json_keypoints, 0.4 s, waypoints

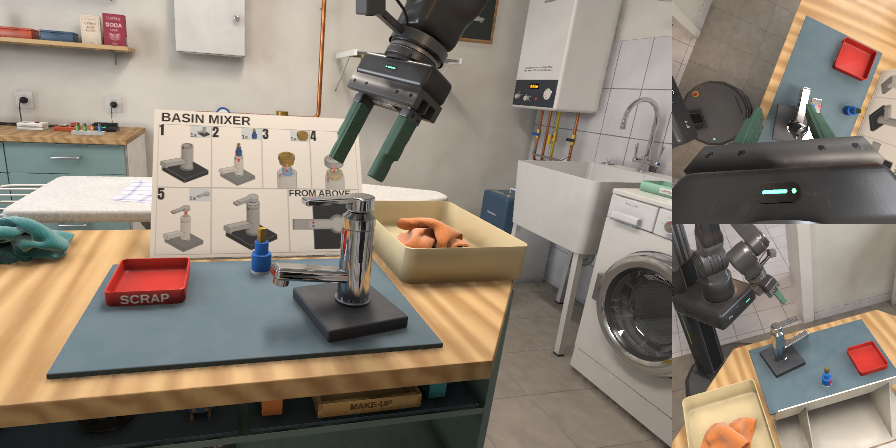R 481 -131 249, 23 38 -89, 96 -26 14, 61. Camera 199 318 330, 54 -79 -29, -81 -58 6
{"arm": {"points": [453.1, -176.7, 356.8, 442.4, -120.4, 243.9, 519.7, -141.4, 255.0]}}

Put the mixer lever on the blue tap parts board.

{"arm": {"points": [458.0, -252.0, 331.0, 482.9, -168.3, 239.2, 541.2, -224.5, 239.5]}}
